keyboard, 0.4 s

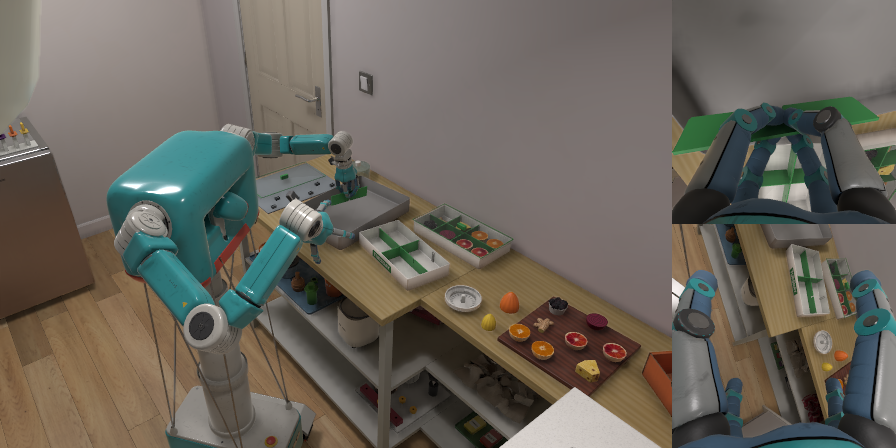R -54 762 1152, 18 64 75, 97 4 -26, 126, tips 0 -73 123, 72 0 123, 0 72 123, -72 0 123. L 19 1029 1806, 13 99 8, 19 -10 98, 1, tips 0 7 122, 7 0 122, 0 -8 122, -7 0 122. Base. Camera 1172, -2 54 84, 100 3 0

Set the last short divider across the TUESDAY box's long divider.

L> d76 f1 s71 e1 l1 x1
